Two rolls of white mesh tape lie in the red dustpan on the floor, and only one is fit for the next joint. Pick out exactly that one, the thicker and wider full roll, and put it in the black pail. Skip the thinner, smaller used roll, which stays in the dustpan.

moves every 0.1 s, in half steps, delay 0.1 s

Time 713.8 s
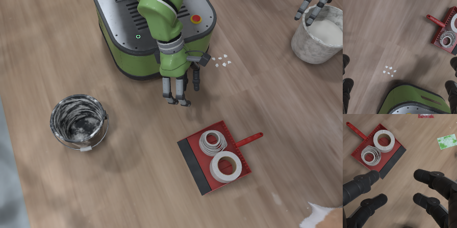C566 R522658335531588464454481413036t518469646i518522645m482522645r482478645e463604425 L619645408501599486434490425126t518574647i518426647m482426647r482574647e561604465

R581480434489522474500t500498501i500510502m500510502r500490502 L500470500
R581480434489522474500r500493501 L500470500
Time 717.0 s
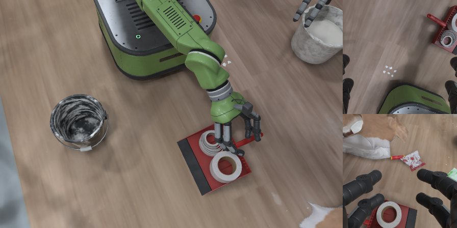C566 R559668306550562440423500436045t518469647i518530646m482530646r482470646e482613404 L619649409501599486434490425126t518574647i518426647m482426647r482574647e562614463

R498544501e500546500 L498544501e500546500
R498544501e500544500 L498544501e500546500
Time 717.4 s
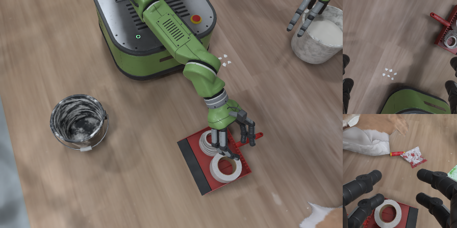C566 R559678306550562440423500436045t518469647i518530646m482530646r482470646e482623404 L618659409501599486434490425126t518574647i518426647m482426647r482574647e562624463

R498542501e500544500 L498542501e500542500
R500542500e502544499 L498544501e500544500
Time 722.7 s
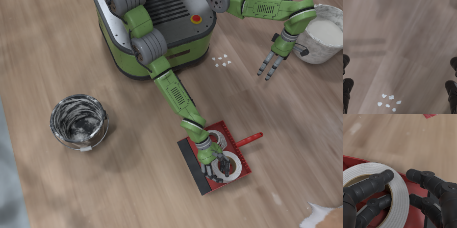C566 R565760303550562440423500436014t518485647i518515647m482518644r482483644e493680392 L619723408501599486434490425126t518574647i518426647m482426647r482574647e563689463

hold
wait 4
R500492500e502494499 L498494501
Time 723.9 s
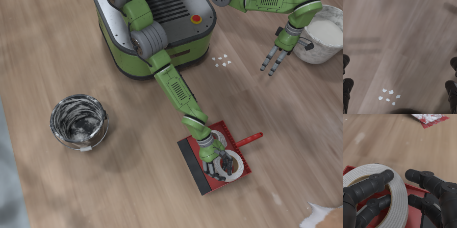C566 R565750303550562439423500436014t518485647i518515647m482516643r482483644e493672392 L618714408501599486434490425126t518574647i518426647m482426647r482574647e563681463

R498496501
hold
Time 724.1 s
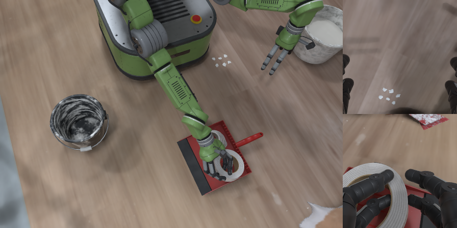C566 R565750303550562440423500436014t518485647i518515647m482516643r482483644e493670392 L619713408501599486434490425126t518574647i518426647m482426647r482574647e563679463

hold
R501488502501502502500
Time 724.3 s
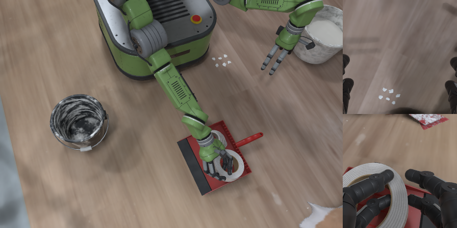C566 R565749303550562440423500436014t518485647i518515647m482516643r482483644e493670392 L618713408501599486434490425126t518574647i518426647m482426647r482574647e563679463

R501478502502504506500
R495458503501506512500
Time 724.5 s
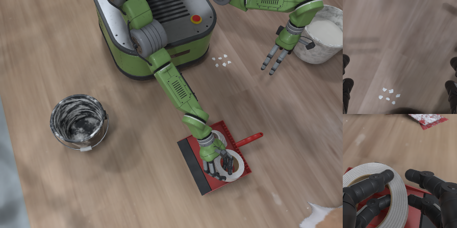C566 R565748303549563439422499437014t518485647i518515647m482516643r482483644e492671392 L618713408501599486434490425126t518574647i518426647m482426647r482574647e563679463

R485440506501508519500
R467424513501510523500
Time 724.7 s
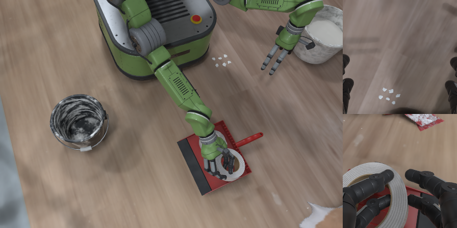C566 R564744303544565439421495439014t518485647i518515647m482516643r482483644e491672395 L618713408501599486434490425126t518574647i518426647m482426647r482574647e563679463

R451416517503510525500
R433418522504510527500
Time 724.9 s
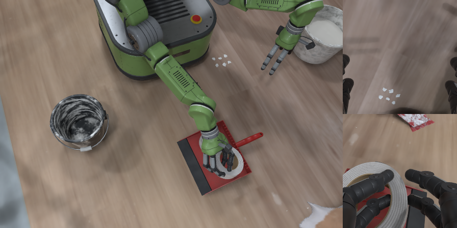C566 R560736305536569437420489441014t518485647i518515647m482516643r482483644e489674399 L618713408501599486434490425126t518574647i518426647m482426647r482574647e563679463

R422424525503510525500
R414434527503510522500
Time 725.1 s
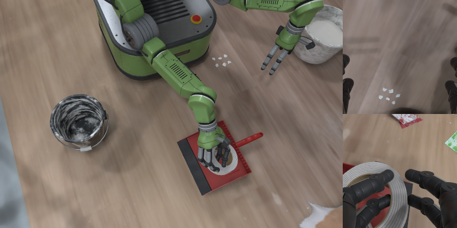C566 R553728307527573437419482444014t518485647i518515647m482516643r482483644e486676403 L618713408501599486434490425126t518574647i518426647m482426647r482574647e563679463

R411442530503508522500
R407448530504508519500
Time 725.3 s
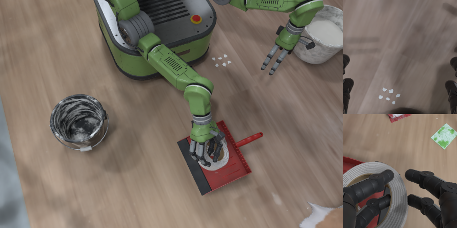C566 R546723309522574437419478446014t518485647i518515647m482516642r482483644e482677407 L618713408501599486434490425126t518574647i518426647m482426647r482574647e563679463

R405452532504508519500
R402456531504506517500
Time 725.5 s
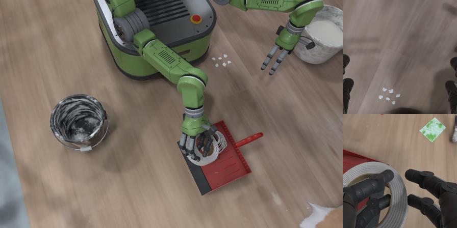C566 R533716313514577437419472448014t518485647i518515647m482516642r482483644e478678411 L618713408501599486434490425126t518574647i518426647m482426647r482574647e563679463

R401460532503506515500
R399464533503506515500
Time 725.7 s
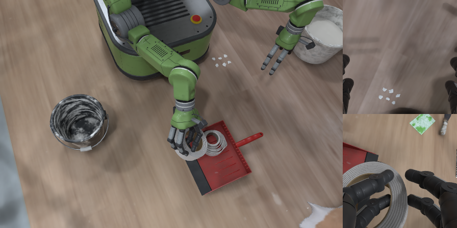C566 R523712316508578438420468449014t518485647i518515647m482516642r482483644e474679414 L618713408501599486434490425126t518574647i518426647m482426647r482574647e563679463

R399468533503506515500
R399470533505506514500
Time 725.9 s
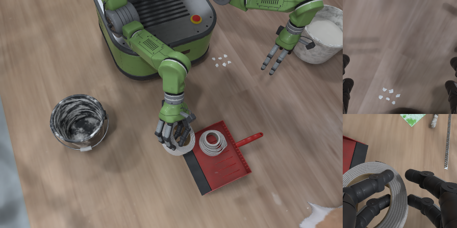C566 R513708320503578438421464451014t518485647i518515647m482516642r482483644e470680419 L618713408501599486434490425126t518574647i518426647m482426647r482574647e563679463

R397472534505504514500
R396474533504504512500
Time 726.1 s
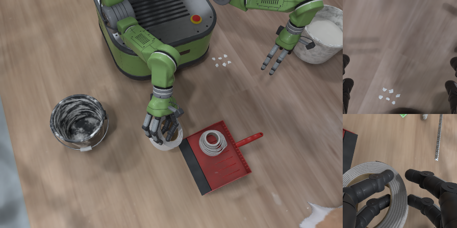C566 R502705323498579439422461452014t518485647i518515647m482516642r482483644e466680423 L618713408501599486434490425126t518574647i518426647m482426647r482574647e563679463

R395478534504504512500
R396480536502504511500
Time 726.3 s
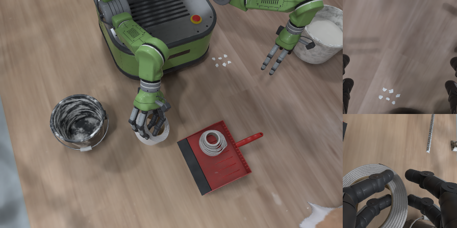C566 R491702326495579440423458452014t518485647i518515647m482512641r482487642e462680427 L618713408501599486434490425126t518574647i518426647m482426647r482574647e563679463

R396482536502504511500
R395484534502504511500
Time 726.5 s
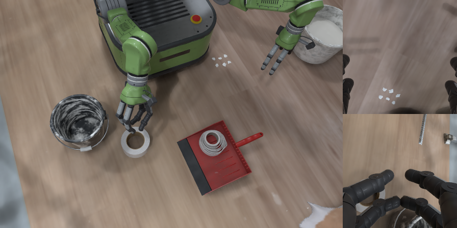C566 R480700330491580440423456453014t518485647i518515647m482507639r482493639e459679432 L618713408501599486434490425126t518574647i518426647m482426647r482574647e563679463

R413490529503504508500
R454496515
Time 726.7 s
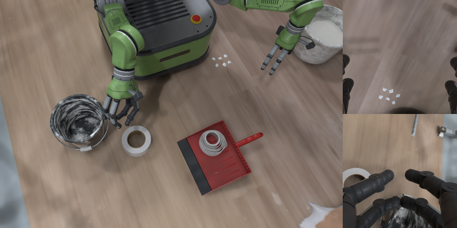C566 R469698333488580441424454453014t518485647i518515647m482507639r482493639e458679437 L618713408501599486434490425126t518574647i518426647m482426647r482574647e563679463

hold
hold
